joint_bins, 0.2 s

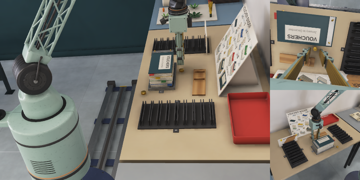R joints 57 33 111 0 36 -145, 411 -585 81, -1 1 -100, 100 -3 -1, 42. Torso joints 12. Camera -1107 -678 942, 81 19 -56, 13 -98 -13

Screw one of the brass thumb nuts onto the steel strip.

128 133 130 128 121 128 61 128
